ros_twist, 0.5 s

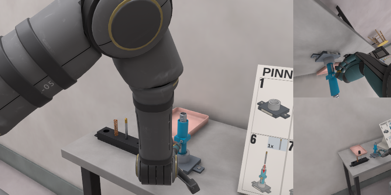R 536 -23 877, 100 2 -3, -4 76 -64, 5, tips 13 29 104, 20 46 106, 5 48 105. Base. Camera -23 -360 1284, 74 55 -39, 59 -80 -1

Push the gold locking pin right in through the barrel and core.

twist: {linear: {x: 0.017, y: -0.002, z: 0.001}, angular: {x: 0.00, y: 0.01, z: 0.02}}
gripper: {position: 0.000}
thumb: {thumb_x: 0.000, thumb_y: 0.000, thumb_z: 0.000}
index: {index_x: 0.000, index_y: 0.000, index_z: 0.000}
middle: {middle_x: 0.000, middle_y: 0.000, middle_z: 0.000}
cmd_vel: {linear: {x: 0.000, y: 0.000}, angular: {z: 0.000}}
